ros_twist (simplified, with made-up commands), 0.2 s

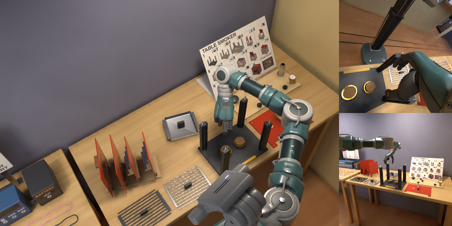R 492 -336 261, -1 -1 -100, -77 64 0, 60, tips 15 9 125, 23 84 126, 6 84 125, -10 41 65, -21 39 59. Base. Camera -116 217 1477, 53 -26 -81, -54 -84 -9

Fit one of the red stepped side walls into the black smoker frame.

twist: {linear: {x: 0.049, y: 0.129, z: 0.112}, angular: {x: 0.00, y: -0.01, z: -0.39}}
gripper: {position: 0.060}
thumb: {thumb_x: 0.000, thumb_y: 0.000, thumb_z: 0.000}
index: {index_x: 0.000, index_y: 0.000, index_z: 0.000}
middle: {middle_x: 0.000, middle_y: 0.000, middle_z: 0.000}
ring: {ring_x: 0.000, ring_y: 0.000, ring_z: 0.000}
little: {little_x: 0.000, little_y: 0.000, little_z: 0.000}
cmd_vel: {linear: {x: 0.000, y: 0.000}, angular: {z: 0.00}}
